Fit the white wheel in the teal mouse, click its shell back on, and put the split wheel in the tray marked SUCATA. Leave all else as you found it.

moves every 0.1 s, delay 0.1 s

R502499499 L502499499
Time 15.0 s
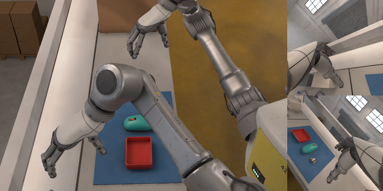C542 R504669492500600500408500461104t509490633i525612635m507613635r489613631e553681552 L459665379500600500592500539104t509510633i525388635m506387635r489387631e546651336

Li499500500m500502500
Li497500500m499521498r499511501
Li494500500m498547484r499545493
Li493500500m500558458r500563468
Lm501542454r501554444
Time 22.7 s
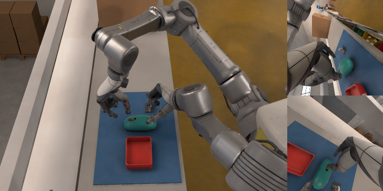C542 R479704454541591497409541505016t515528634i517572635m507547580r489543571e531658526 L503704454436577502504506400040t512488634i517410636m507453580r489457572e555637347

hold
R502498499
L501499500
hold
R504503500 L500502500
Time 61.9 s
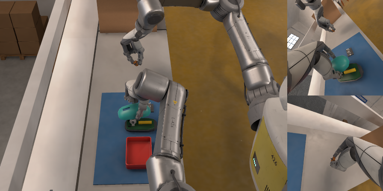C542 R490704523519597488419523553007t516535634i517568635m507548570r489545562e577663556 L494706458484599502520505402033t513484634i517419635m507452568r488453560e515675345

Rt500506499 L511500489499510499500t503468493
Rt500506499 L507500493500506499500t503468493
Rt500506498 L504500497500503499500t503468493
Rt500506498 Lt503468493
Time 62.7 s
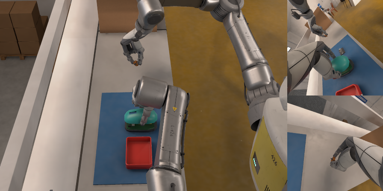C542 R490704523519597488419523553007t516535634i517568635m507548570r489545562e577663556 L498706454486599503507504400033t513484634i517419635m507452568r488453560e515676342

Rt500506499 L502504498500499501500t503468493
Rt500506498 L501511498499498501500t503468493
Rt500506498 L501514499499498500500t503468493
Rt500506498 L502513500t504468492
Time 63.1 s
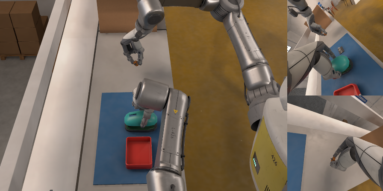C542 R490704523519597488419523553007t516535634i517568635m507548570r489545562e577663556 L498710454485599502509503400033t513484634i517419635m507452568r488453560e515678342

Rt500506498 L502510499t504468492
Rt500506498 L501506498t504468493
Rt500506499 L501504499t504468493
Rt500506499 L501504499t504468493
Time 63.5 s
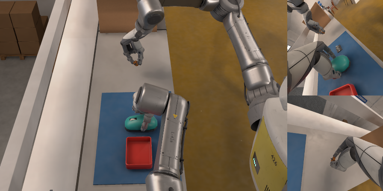C542 R490704523519597488419523553007t516535634i517568635m507548570r489545562e577663556 L498714454486599502509503400033t513484634i517419635m507452568r488453560e514680342

Rt500506499 L501505499t504468492e500500500
Rt500506498 L501506499t504468492e500500500
Rt500506498 L501508499t504468493e499504500
Rt500506498 L501510499t503468493e498508501
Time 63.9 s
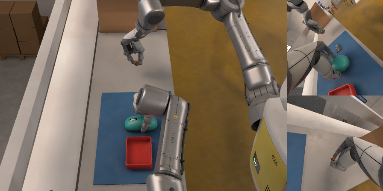C542 R490704523519597488418523553007t516535634i517568635m507548570r489545562e577663556 L498714454485599502509504400033t513484634i517419635m507452568r488453560e515679341

Rt500506498 L501511499t504468493
Rt500506499 L501513499t503468493i504532491
Rt500506499 Lt503468493
Rt500506499 Lt503468493
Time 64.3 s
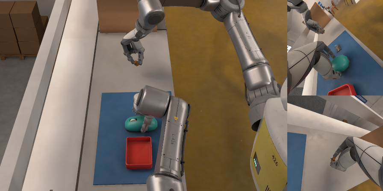C542 R490704523519597488418523553007t516535634i517568635m507548570r489545562e577663556 L498715454484599502509504400033t513484634i517419635m507452568r488453560e514680341

Rt500506498 L501508500t502468493
Rt500506498 L501502500t503468493
Rt500506498 L501498499t503468493
Rt500506498 L501495499t503468493
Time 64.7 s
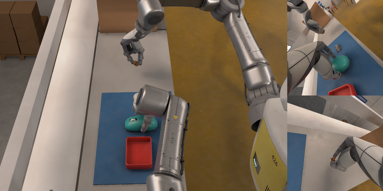C542 R490704523520597488419523553007t516535634i517568635m507548570r489545562e577663556 L497714454486599502509503400033t513484634i518419635m507452568r488453560e515680342

Rt500506498 L502493499t503468493
Rt500506499 L502492499t503468493
Rt500506499 L502494499t503468493
Rt500506499 L501496499t503468493
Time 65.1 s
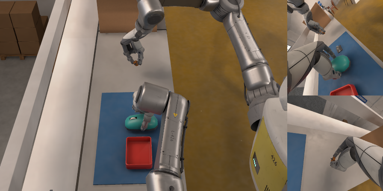C542 R490704523519597488419523553007t516535634i517568635m507548570r489545562e577663556 L498712454485599502509503400033t513484634i518420635m507452568r488453560e515678342

Rt500506498 Lt503468493
Rt500506498 Lt503468493
R501499499t500506498 Lt503468493
Rt500506498 Lt503468493
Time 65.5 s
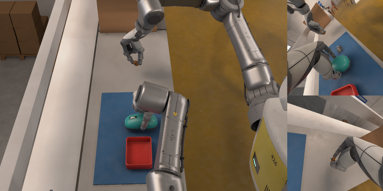C542 R490704523519597488419523553007t516535634i517568635m507548570r489545562e577663556 L498712454486599502509503400033t513484634i518420635m507452568r488453560e515678342

Rt500506499 Lt503468493
Rt500506499 L502501499t503468493
Rt500506499 L502504499t503468493
Rt500506498 L501505499t503468493
Rt500506498 L501505499t503468493
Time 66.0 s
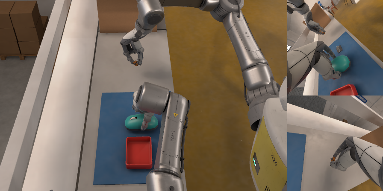C542 R490704523519597488419523553007t516535634i517568635m507548570r489545562e577663556 L498713454486599502509503400033t513484634i518420635m507452568r488453560e515679342

Rt500506498 Lt504468493
Rt500506498 Lt504468493
Rt500506499 Lt504468493
Rt500506499 Lt504468493
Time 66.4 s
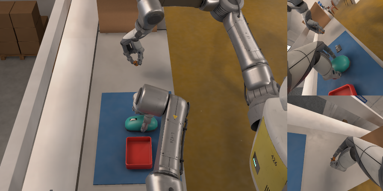C542 R490704523519597488419523553007t516535634i517568635m507548570r489545562e577663556 L498714454486599502509503400033t513485634i518420635m507452568r488453560e515680342

Rt500506499 Lt503472495i501527493
Rt500506498 Lt501488499i500512498
Rt500506498 Lt500501500i501500500
Rt500506498 Li502499500
